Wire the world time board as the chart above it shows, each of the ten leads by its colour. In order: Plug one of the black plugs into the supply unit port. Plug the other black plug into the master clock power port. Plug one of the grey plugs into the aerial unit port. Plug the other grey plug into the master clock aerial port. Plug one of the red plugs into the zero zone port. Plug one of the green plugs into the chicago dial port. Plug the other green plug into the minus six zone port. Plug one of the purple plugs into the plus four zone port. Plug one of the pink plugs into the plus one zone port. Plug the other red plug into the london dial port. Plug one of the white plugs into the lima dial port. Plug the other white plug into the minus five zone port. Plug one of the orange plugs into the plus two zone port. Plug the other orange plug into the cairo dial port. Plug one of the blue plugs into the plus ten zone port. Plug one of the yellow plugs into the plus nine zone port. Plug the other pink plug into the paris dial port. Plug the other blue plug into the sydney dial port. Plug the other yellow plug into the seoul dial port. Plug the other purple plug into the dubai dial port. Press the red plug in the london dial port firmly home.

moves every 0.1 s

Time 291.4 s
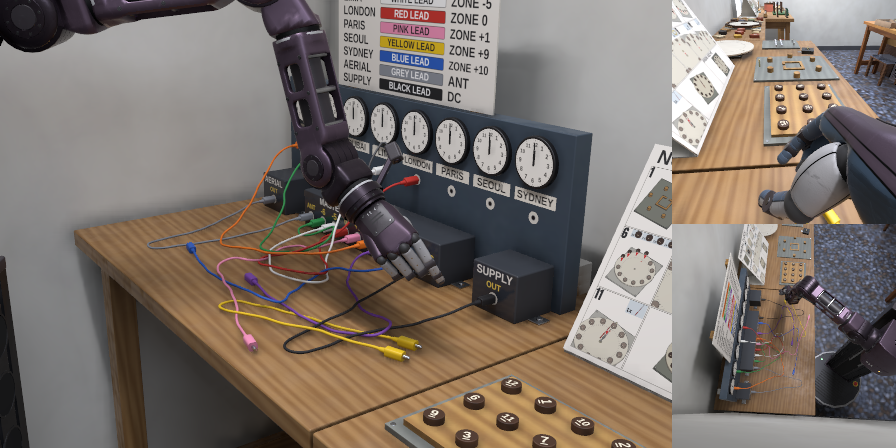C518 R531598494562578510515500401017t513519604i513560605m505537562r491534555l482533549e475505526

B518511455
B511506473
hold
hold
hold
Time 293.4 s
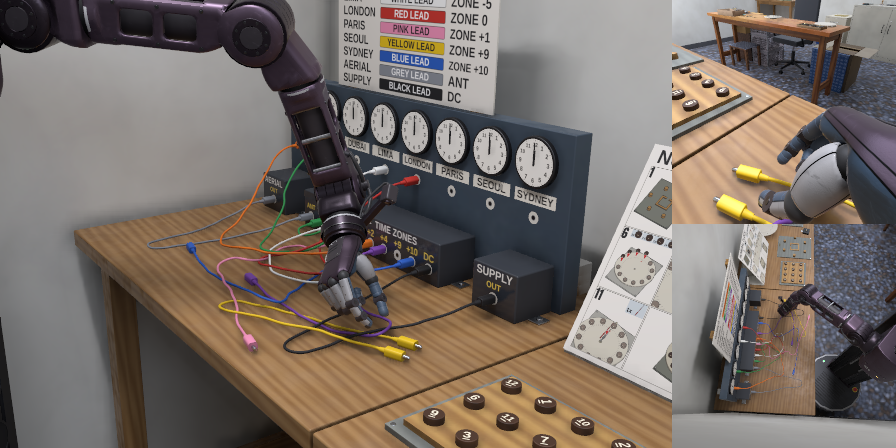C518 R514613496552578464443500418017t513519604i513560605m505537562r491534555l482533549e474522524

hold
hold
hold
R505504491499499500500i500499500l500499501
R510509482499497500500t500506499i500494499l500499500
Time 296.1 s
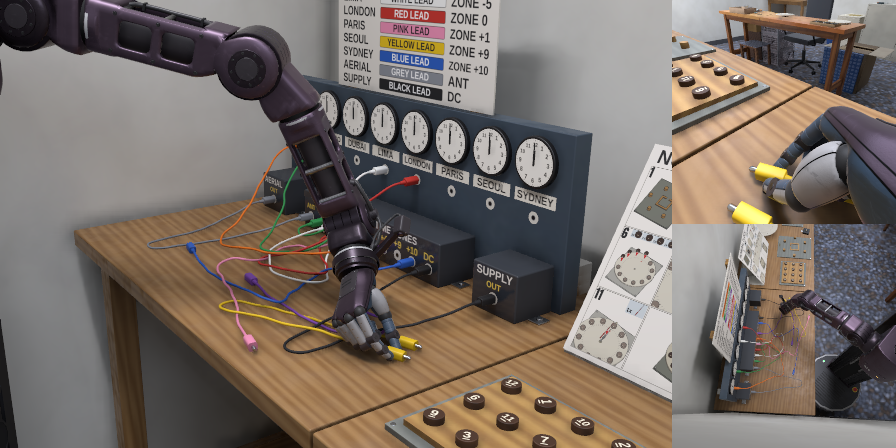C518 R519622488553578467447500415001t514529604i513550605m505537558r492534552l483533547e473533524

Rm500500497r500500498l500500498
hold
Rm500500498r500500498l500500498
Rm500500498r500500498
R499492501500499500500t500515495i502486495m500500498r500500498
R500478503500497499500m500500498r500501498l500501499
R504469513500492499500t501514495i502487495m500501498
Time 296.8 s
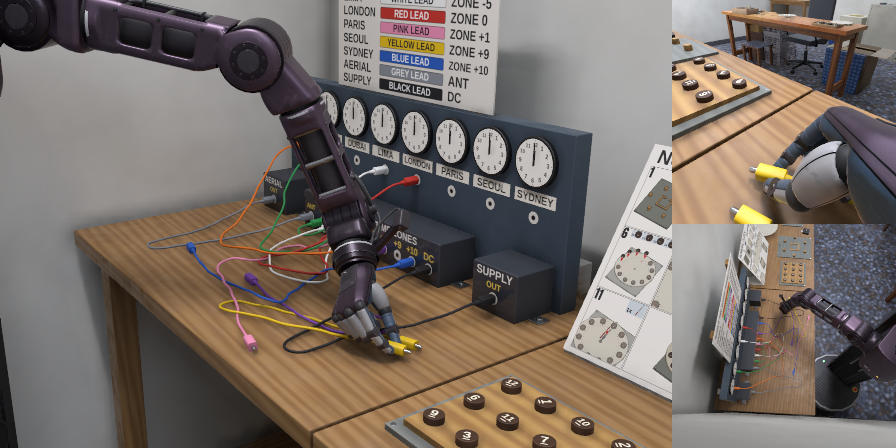C518 R519619488554577468449500414001t513530604i513550605m505537554r492534549l482533544e473528524

R507468530502484498500t501512496i502488496l500501499
R507475545503478498500t500507498i501492498r500501499l500501499
R502484554504475498500
R497493557504474499500t501508497i502490497r500501500
R493497558504474499500t501510497i502489496r499501500
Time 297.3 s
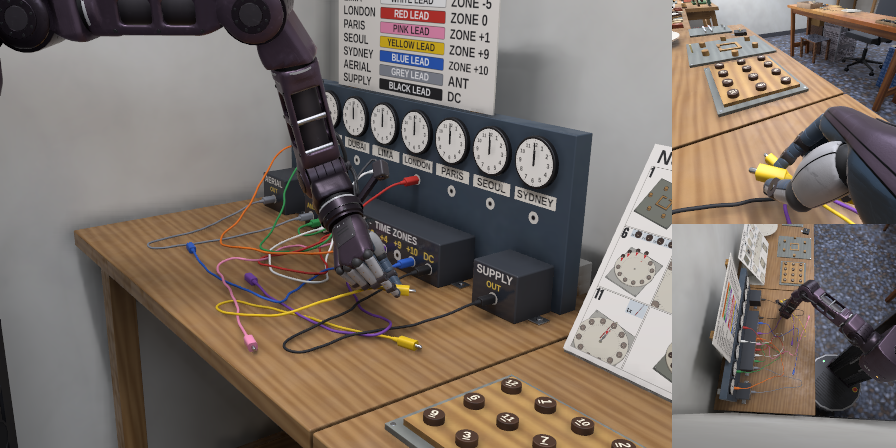C518 R521608511563577494484505402002t513529604i513550606m505538553r492535547l482535543e474514524

R492499558504475499500t501512496i502487495
R491500559504475499500t502514495i502486494
R491502558504474500500t502516494i503485494r500501499
R492504558504474500500
R494508555504476501500
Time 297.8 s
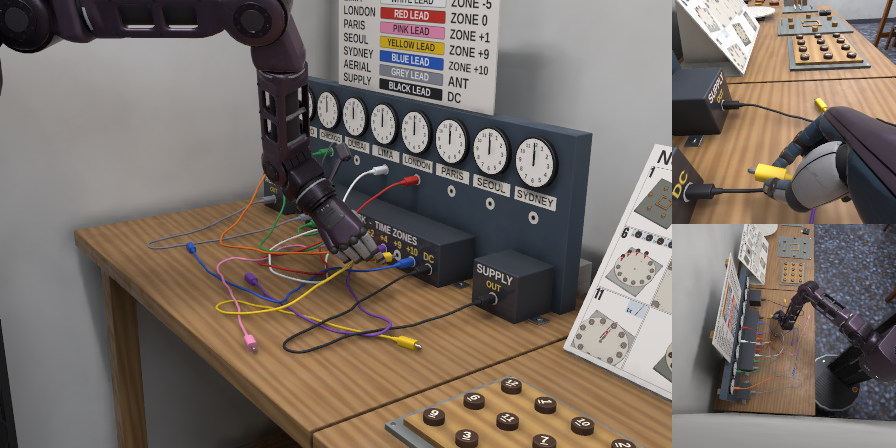C518 R517609542559576527528512405002t513530604i515550605m505538553r491536547l482535543e474515525

R496513550504477501500
R499518540503481501500
R502522527502487500500
R503518514501492500500
R501510505
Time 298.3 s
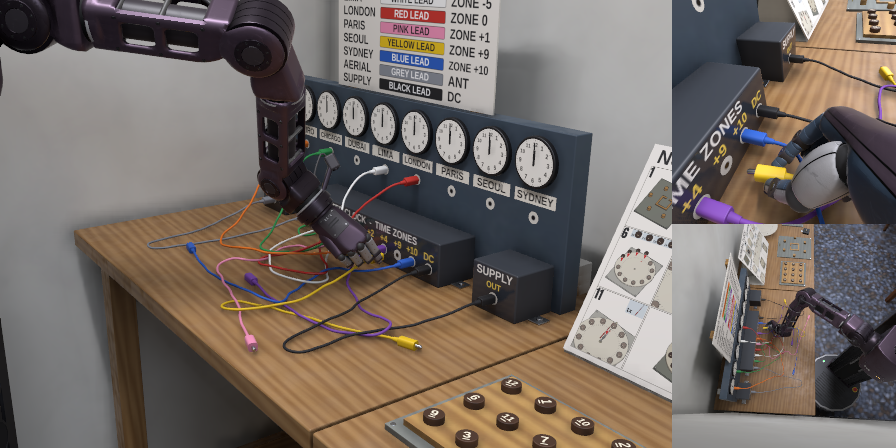C518 R516617560548575545553516417002t513530604i515550605m505538553r491536547l482535543e474525527

Rt503513496i500488495
Rt503508497i499492497
Rt503506498i499494498
Rm500499501r500500501l500500501
hold
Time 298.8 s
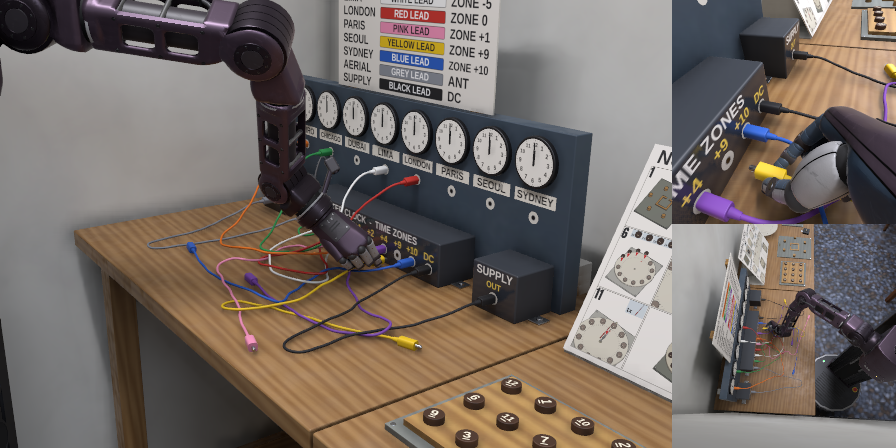C518 R517618561547575546555516418002t515529604i513550605m505538553r491536547l482535543e474526527

Rr500499501
R501499501501500500500
R504499503501499500500
R507499505501498499500t500506498i501494498m500500501
R508499506r500500501l501499501
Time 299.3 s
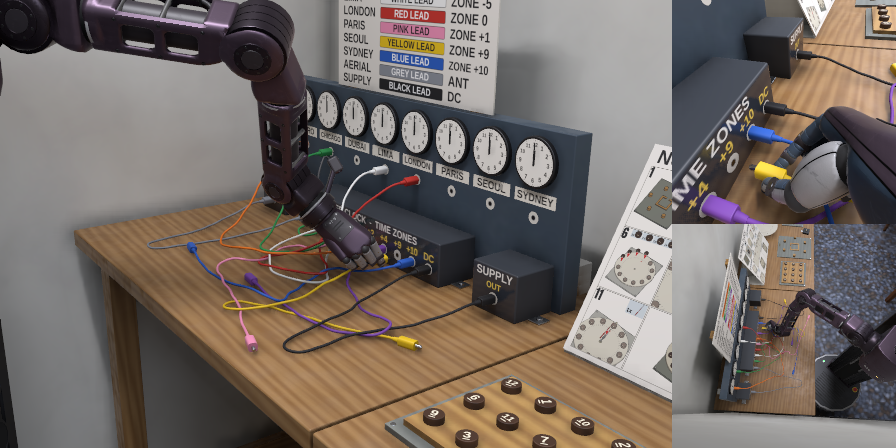C518 R518618562547574548556517419002t515529604i513550605m505537554r491535548l481535544e474526527

R507499506500498499500
R506499505t500506499m500500501
R504499504
R504499504
R503499503
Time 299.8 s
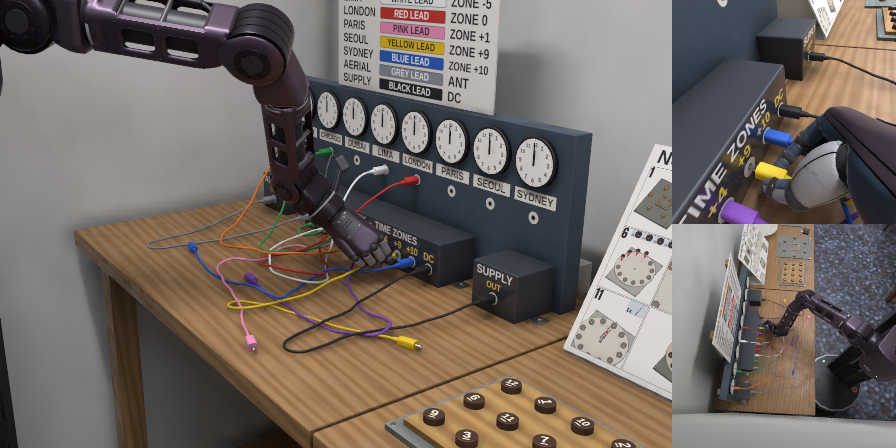C518 R522618564546574549557517420002t514529605i513550605m506537555r492535549l482534544e474527528

hold
Rt501507498i501493498
R500500501t501509497i501491497m500500499r500500499
Rt502510497i502490497l500501499
Rt502513495i502486495m500501499
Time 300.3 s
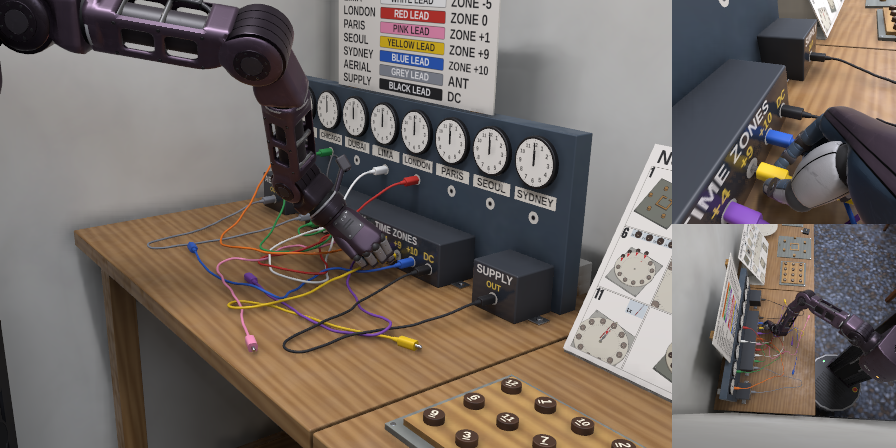C518 R522618564546574549557517420002t513530604i513550605m506537554r492535549l482534544e474528528

R501500502t503520491i504479491
R503500503t504523490i505476489r500501499
R504499504m500500499
R504499505l500500499
Rt504523490r500500499
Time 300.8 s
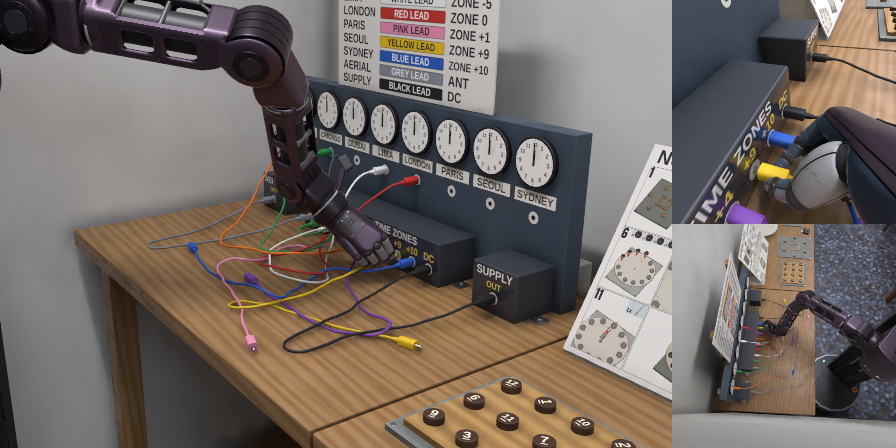C518 R523618565546574548557517420001t513530604i513550605m506538553r492536548l482535543e474528528

hold
hold
R503499505
R504499506
R505499508
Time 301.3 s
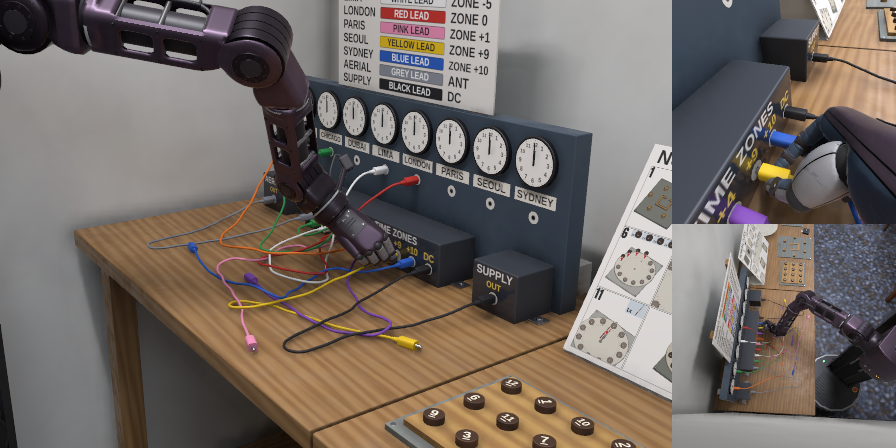C518 R523618565546574548557517420001t512531604i513550605m506538553r492536547l482535543e474528528

R506499508
R505499508
hold
hold
Rt507522490
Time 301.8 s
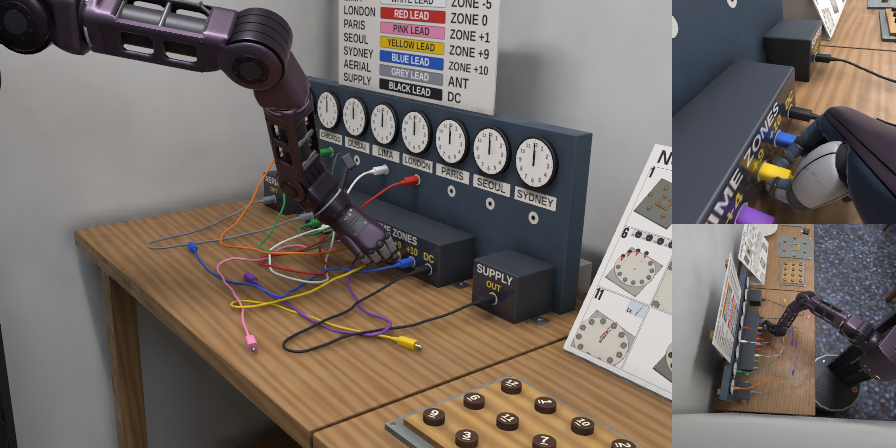C518 R524617566546574548557517419000t512531604i513550605m506538553r492536547l482535543e474529528

hold
R501499503t503511496i502487496
R499499500t499500500i500499500
R499499499500500500500t500498500i500502500
R499498500t500496500i500504500
R496493498t500490500i500509500m500500502r500500501l500500501
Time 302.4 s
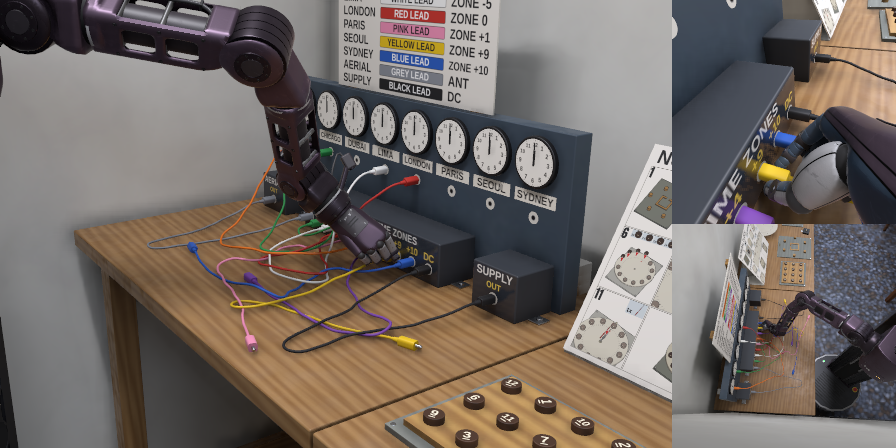C518 R524617566546574548557517420005t512528604i513553606m506538553r492536547l482535543e474528528

R491484495i500509499m500500503r500497503l500498504
R486475491i500504499m500500505r500498505l500499503
R481469488t501497500i500501500m500500505r500499503l501498503
R479467487m500500505r500500502l501499504e499465491
R479467487m500499504r500500502
